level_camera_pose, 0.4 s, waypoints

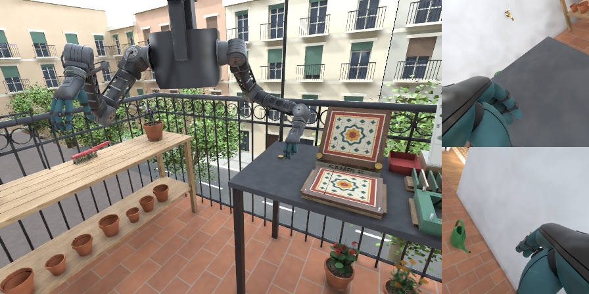R -461 158 693, 0 100 0, -8 0 -100, 96, tips 15 -12 123, 21 106 124, 4 106 125, -13 107 122. L 324 467 1034, 1 100 0, 56 0 83, 42, tips 15 -18 124, 24 -75 126, 6 -75 125, -10 -40 66. Base. Camera 533, -2 36 93, 100 6 0
R385540423500600500492500400096t500500500i500500500m500500500r500500500 L581617508501600500556500583042t500500500i500500500m500500500r500500500 B500500500

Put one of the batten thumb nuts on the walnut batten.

L575620533500600500557500583042m500501500
